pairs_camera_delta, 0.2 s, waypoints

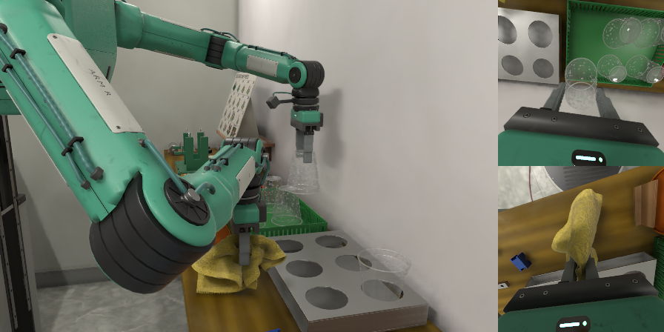R -11 183 807, 1 97 25, -15 -24 96, 14. L 145 -28 1053, 0 97 23, -16 -23 96, 58. Base. Camera 452, 0 -97 -23

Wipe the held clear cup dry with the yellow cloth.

R: position x=+0 y=-36 z=-9 rotation rx=-0.1 ry=+0.1 rz=+0.2 grip=-6 | L: position x=+0 y=+0 z=+0 grip=-2 | base forward=+0 left=+0 turn_left=+0.0
